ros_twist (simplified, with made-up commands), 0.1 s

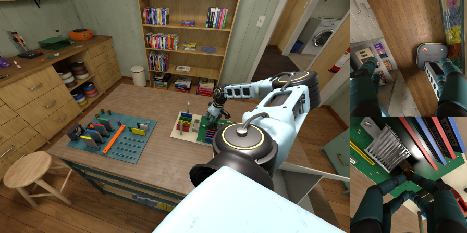R 241 -658 78, 8 -3 -100, 35 94 -1, 7, tips 18 -12 130, 19 11 130, -19 5 130, -19 -4 130. L 300 356 231, 0 0 -100, 0 -100 0, 112, tips 19 66 131, 19 -66 131, -19 -66 131, -19 66 131. Base. Head -55 44. Camera 99 -69 661, 41 -59 -70, -82 -57 0

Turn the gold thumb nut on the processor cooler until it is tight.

right_twist: {linear: {x: -0.013, y: 0.003, z: -0.009}, angular: {x: 0.05, y: -0.08, z: -0.35}}
right_gripper: {position: 0.000}
right_thumb: {thumb_x: 0.000, thumb_y: 0.000, thumb_z: 0.000}
right_index: {index_x: 0.000, index_y: 0.000, index_z: 0.000}
right_middle: {middle_x: 0.000, middle_y: 0.000, middle_z: 0.000}
right_ring: {ring_x: 0.000, ring_y: 0.000, ring_z: 0.000}
left_twist: {linear: {x: 0.000, y: 0.000, z: 0.000}, angular: {x: 0.00, y: 0.00, z: 0.00}}
left_gripper: {position: 0.112}
left_thumb: {thumb_x: 0.000, thumb_y: 0.000, thumb_z: 0.000}
left_index: {index_x: 0.000, index_y: 0.000, index_z: 0.000}
left_middle: {middle_x: 0.000, middle_y: 0.000, middle_z: 0.000}
left_ring: {ring_x: 0.000, ring_y: 0.000, ring_z: 0.000}
cmd_vel: {linear: {x: 0.000, y: 0.000}, angular: {z: 0.00}}
head: {pan: 0.00, tilt: 0.00}
